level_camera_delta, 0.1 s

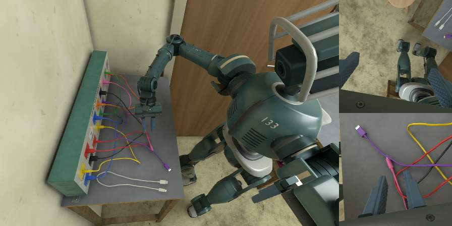R 1 636 418, 9 88 -46, -98 0 -20, 26. L 229 295 15, 0 100 0, -34 0 94, 110. Base. Camera 740, 12 76 63, 99 -15 0

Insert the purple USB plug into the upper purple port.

R539512450499464500500 L500500500 B500500500
